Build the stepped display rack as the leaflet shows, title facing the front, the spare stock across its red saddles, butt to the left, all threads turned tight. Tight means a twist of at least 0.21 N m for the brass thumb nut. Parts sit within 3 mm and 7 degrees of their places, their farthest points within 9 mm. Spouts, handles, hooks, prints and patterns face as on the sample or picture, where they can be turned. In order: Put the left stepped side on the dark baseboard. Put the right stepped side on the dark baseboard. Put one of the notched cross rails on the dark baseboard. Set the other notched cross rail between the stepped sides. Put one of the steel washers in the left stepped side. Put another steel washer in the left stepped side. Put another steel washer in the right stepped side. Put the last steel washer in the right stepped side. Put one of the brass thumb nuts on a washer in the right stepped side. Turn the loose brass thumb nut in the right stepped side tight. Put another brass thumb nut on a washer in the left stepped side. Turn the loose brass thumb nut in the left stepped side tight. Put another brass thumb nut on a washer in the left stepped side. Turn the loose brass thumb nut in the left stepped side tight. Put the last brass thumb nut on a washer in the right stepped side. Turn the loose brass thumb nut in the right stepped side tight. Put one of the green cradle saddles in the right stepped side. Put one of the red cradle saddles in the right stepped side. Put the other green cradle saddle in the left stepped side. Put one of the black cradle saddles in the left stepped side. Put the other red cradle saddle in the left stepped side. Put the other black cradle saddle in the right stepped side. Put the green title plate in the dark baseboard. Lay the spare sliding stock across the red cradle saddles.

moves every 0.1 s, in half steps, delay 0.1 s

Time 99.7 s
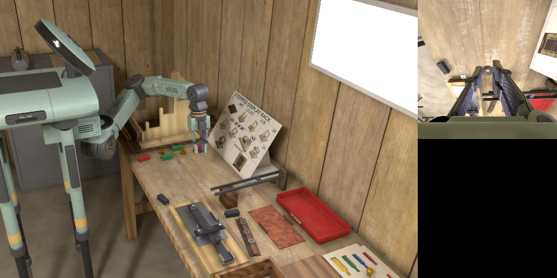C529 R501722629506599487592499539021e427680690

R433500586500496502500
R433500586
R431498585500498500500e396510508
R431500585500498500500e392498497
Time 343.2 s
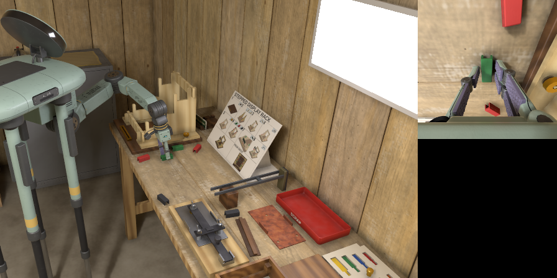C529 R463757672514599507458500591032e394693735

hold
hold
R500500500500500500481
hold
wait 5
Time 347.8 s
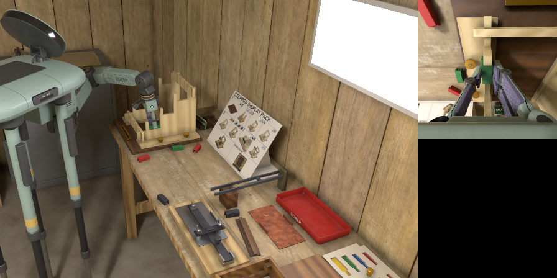C529 R445737709514599507458500591021e358692747

hold
R500514500
R500524500
R500526500
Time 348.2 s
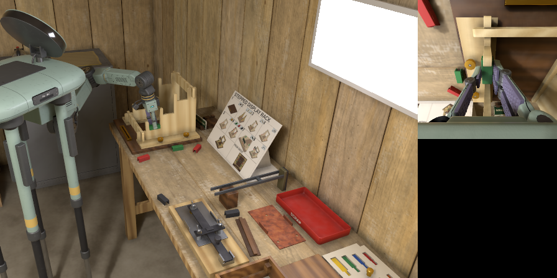C529 R444738709514599507458500591021e358693747

R500524498
hold
hold
R500512500500500500511
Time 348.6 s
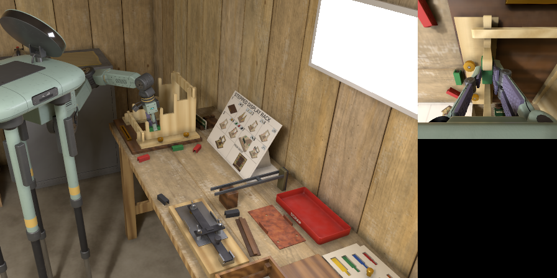C529 R444739709515599507458500591021e358694747

R500506500
R502502500
hold
hold
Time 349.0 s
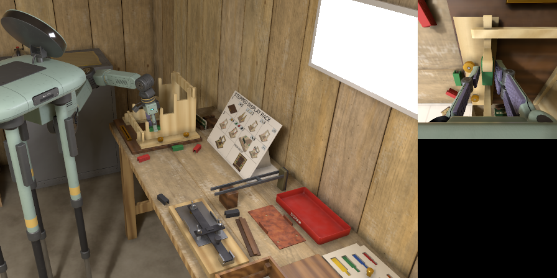C529 R445740709515599507458500591033e357694747

hold
R498484500
R498468498500500500510
R498460498
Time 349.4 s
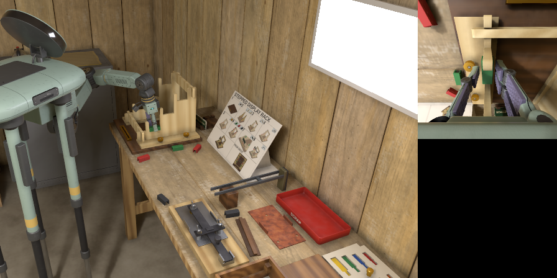C529 R445739709515599507458500591033e357693747

R498458498e505488497
R495448495
R494440491
R487428475500498502500
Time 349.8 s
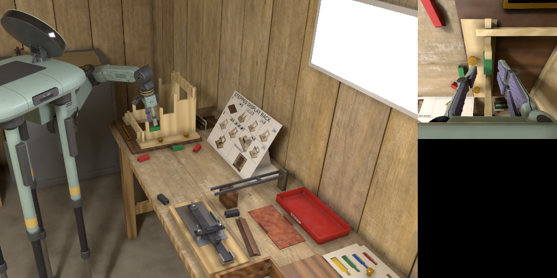C529 R444729708515599507458500591042e358689746

R481424455500496502500
R476456429500494500500
R474500411500492500500
R476534403500490500500
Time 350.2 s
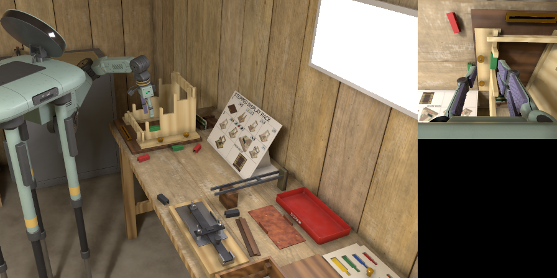C529 R440715698514599507456500590043e360680743

R480552410498490500500
R487570415498488500500
R495580427498486502500e565524493
R496588434498486502500e571536495
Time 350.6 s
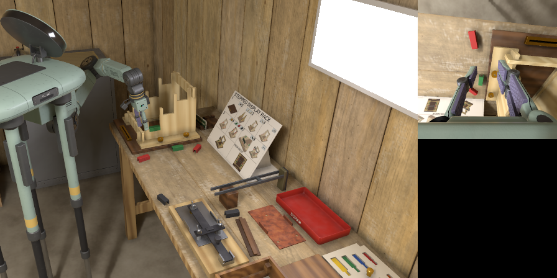C529 R436725679514599509449500586042e368677740

R498582444498490500500e559526490
R496560462500494500500
R497540477500496500500
R500520492
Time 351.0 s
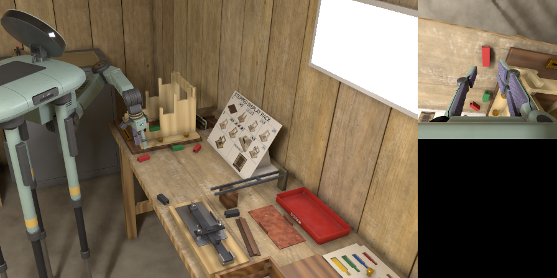C529 R435742667513599510442499582042e381682738

R500506498
R500500500498500500500
hold
hold
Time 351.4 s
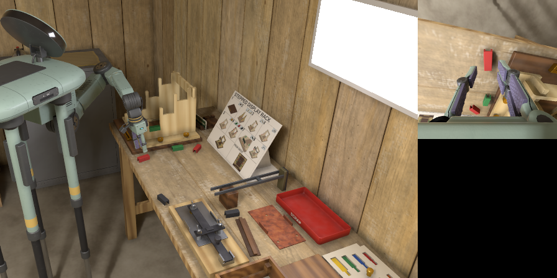C529 R435745666513599510441500581042e382682738

R502510502
R502522502500500500490
R501538504
R501550504
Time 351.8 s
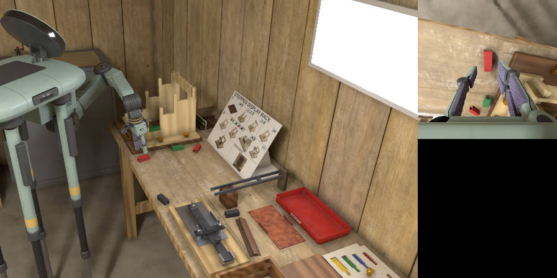C529 R436747666513599509441500581042e382683738

R500546502
R500532502
R500522500
R500516500
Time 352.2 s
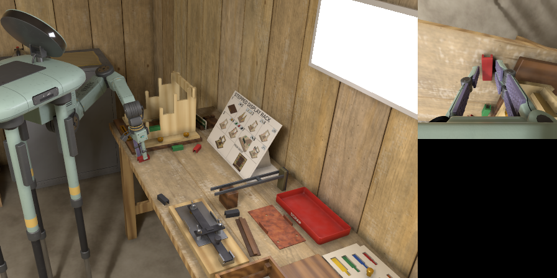C529 R436756667513599509441500581032e383687739

hold
hold
R500500500500498500480
hold
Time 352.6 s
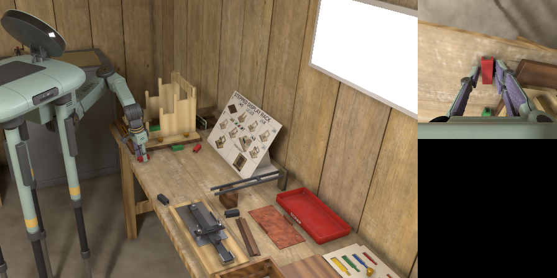C529 R436758667513599509441500581032e384688739

R500500500500500500500
hold
hold
hold
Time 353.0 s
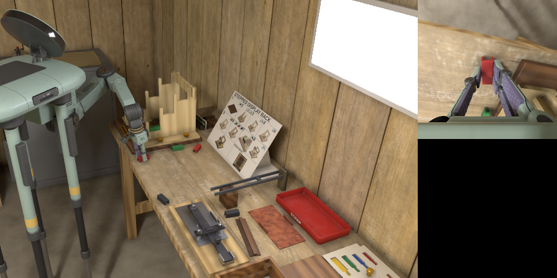C529 R436758667513599509441500581022e384688739

hold
hold
R500488500
R500474500
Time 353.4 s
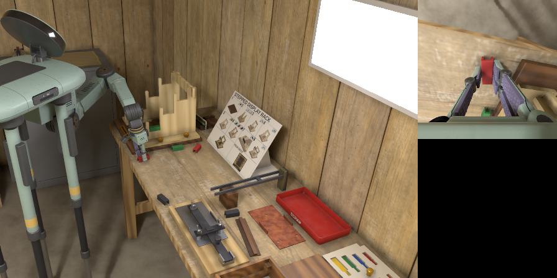C529 R436758667513599509441500581021e384688739

R502466502
R503460505500502500500
R508442512500506500500
R512424521500508500500
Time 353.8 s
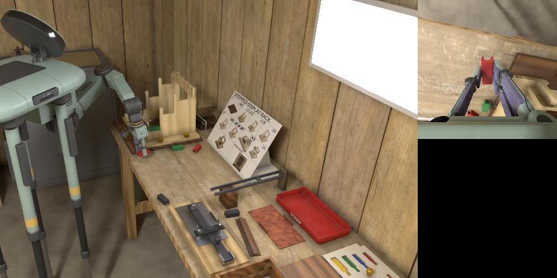C529 R436750668513599509442500581021e382685739

R515414528500508500500
R518410532500508500500
R521408537502508500500
R522408541502508500500
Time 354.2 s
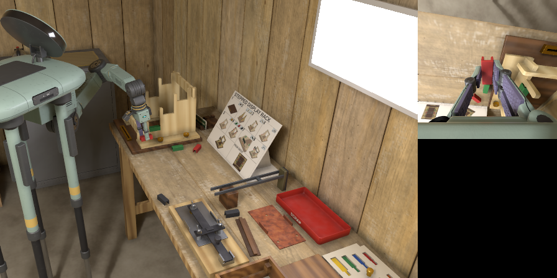C529 R439731674514599508447501585021e376680740

R524416550500508500500
R530424562500506500500
R535440575502506500500
R540456582502506500500
